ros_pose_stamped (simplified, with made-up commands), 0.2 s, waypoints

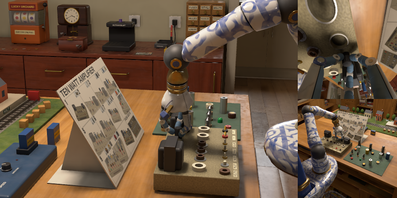R 497 114 86, 1 -29 -96, 70 -68 22, 21, tips 0 -19 146, 13 7 146, -13 17 147. Base. Camera 341 1435 594, 17 -94 -30, -98 -18 0
pose: {position: {x: 0.4974, y: 0.1136, z: 0.0860}, orientation: {x: 0.916, y: 0.372, z: -0.050, w: 0.140}}
gripper: {position: 0.0205}
thumb: {thumb_x: 0.0000, thumb_y: -0.0188, thumb_z: 0.1459}
index: {index_x: 0.0129, index_y: 0.0074, index_z: 0.1460}
middle: {middle_x: -0.0130, middle_y: 0.0166, middle_z: 0.1467}
base: {forward: 0.0000, left: 0.0000, turn_left: 0.000}

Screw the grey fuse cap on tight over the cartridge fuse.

pose: {position: {x: 0.4975, y: 0.1138, z: 0.0858}, orientation: {x: 0.915, y: 0.375, z: -0.051, w: 0.141}}
gripper: {position: 0.0265}
thumb: {thumb_x: 0.0000, thumb_y: -0.0228, thumb_z: 0.1459}
index: {index_x: 0.0149, index_y: 0.0104, index_z: 0.1460}
middle: {middle_x: -0.0180, middle_y: 0.0166, middle_z: 0.1467}
base: {forward: 0.0003, left: 0.0000, turn_left: 0.000}
